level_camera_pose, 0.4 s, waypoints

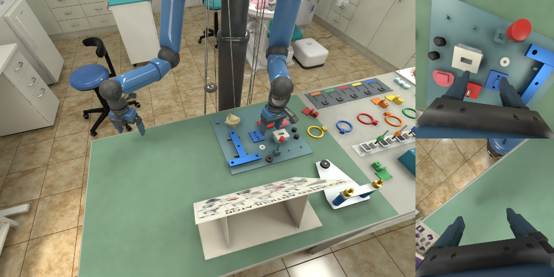R -366 675 587, 0 100 0, 99 0 -15, 94. L 245 687 586, 1 100 0, -91 1 -41, 67. Base. Camera 761, -3 79 62, 100 4 0
R408669397500600500599500485094 L561672396501600500409501459067 B500500500

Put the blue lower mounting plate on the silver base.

L550676399500600500404500471067
